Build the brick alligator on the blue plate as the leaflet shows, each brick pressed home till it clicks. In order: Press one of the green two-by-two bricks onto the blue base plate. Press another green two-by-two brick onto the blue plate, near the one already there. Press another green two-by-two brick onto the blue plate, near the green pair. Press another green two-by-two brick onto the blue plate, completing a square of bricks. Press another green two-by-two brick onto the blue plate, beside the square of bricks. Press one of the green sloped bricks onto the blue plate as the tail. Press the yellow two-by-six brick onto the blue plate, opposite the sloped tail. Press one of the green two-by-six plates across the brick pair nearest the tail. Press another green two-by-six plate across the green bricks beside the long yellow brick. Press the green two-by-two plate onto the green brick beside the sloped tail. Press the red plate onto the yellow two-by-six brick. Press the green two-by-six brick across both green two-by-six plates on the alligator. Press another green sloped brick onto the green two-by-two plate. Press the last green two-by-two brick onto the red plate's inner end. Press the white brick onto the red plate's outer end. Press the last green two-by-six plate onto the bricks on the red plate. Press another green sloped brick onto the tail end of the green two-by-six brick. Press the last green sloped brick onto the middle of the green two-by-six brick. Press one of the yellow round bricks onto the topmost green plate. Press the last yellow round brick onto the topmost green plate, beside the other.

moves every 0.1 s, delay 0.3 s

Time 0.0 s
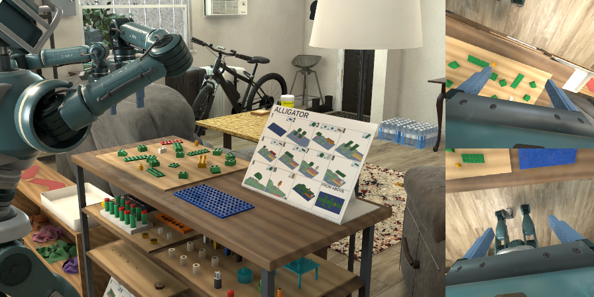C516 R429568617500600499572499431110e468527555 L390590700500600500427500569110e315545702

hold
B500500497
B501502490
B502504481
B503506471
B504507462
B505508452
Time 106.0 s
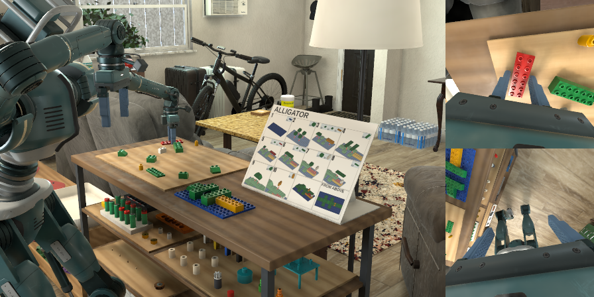C516 R431568560500600499482499402110e400526494 L442644790500600500534500406033e397565735

L500499500
L500493500
L500486498
Re500500500 L502478489499502500500e480497505
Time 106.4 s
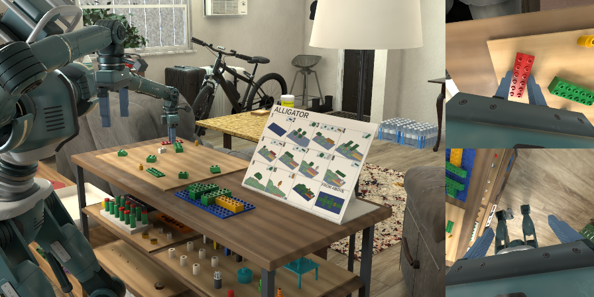C516 R431568560500600499482499402110e400526494 L442644790500600500534500406031e397565735

L506473479499504500500
L511476465500507501500
L516486454501509500500
L518497448500510500500
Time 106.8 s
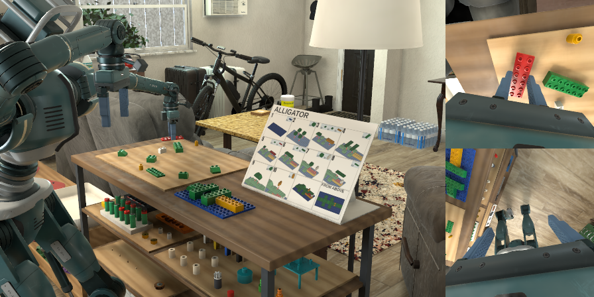C516 R431568560499600499482499402110e400526494 L443638787500600499532499405031e392565736

L518499446499510500500
L517500446499510500500
L517500447499510500500
L517500448499510500500
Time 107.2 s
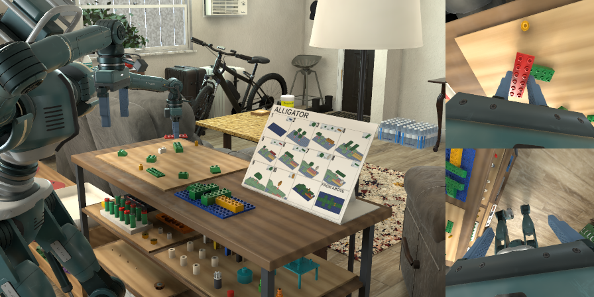C516 R431568560499600499482499402110e400526494 L449632767500600501519501402031e382564737

L518500447499510500500
L517500447499510500500
L517499447499510500500
L517499448499510500500
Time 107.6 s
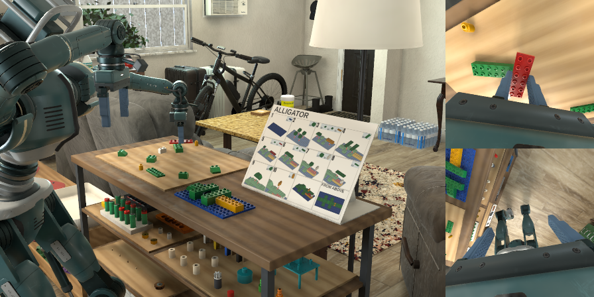C516 R431568560499600499482499402110e400526494 L457632745500600501504501400031e382563737

L517500448500510500500
L517500448500510500500
L517499448499510500500
L517499448499510500500e533498490
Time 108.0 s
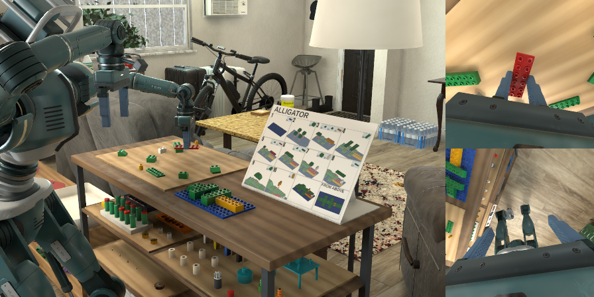C516 R431568560500600499482499402110e400526494 L464632722500600500489500401031e390563736

Re499498499 L517499448500510500500e536496487
L517499448500510500500e537497485
L518499448500510500500e538499482
L517500448500510500500e537499478
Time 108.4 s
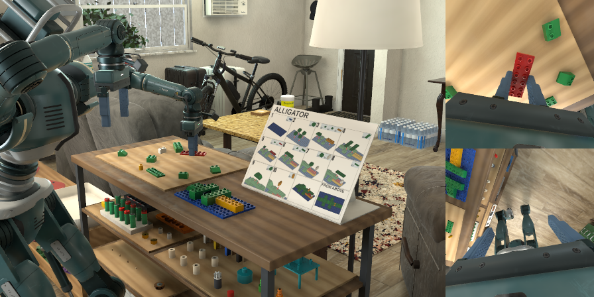C516 R431568560499600499482499402110e400526494 L471631699500600500474500403031e403563733

L517499448499510500500e537498475
L517499447499510500500e537496471
L517499447500510500500
L517499448500510499500
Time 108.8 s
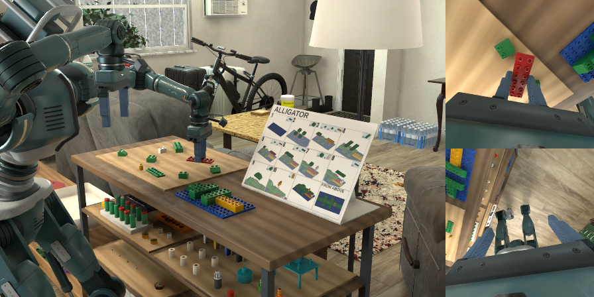C516 R431568560500600499482499402110e400526494 L479631674500600500458500409031e423562722

L517499448499510499500
L517499448499510500500
L517500448500510500500
L517500448500510500500
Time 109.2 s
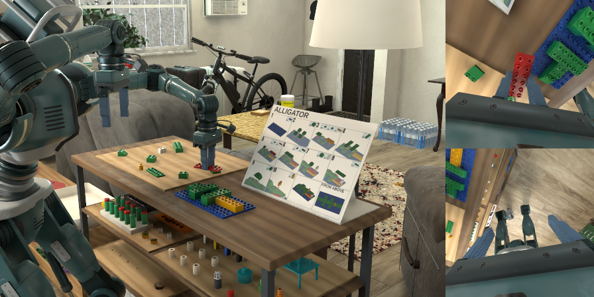C516 R431568560500600499482499402110e400526494 L487631651500600500445500417031e439561707

L517499448500510499500
L517499448500510499500
L516501448499510499500
L515504451499509500500
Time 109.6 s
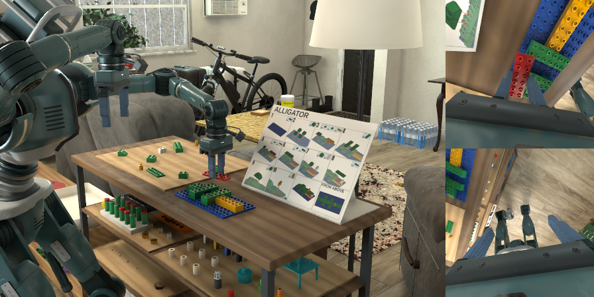C516 R431568560500600499482499402110e400526494 L493631631499600500434500424031e447562693

L514507456500508500500
L510510471500506499500
L506511486
L503508496
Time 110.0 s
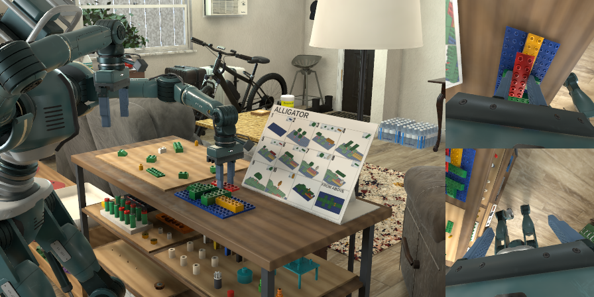C516 R431568560500600499482499402110e400526494 L500631609499600500424499435031e454564671

hold
hold
hold
L501502500
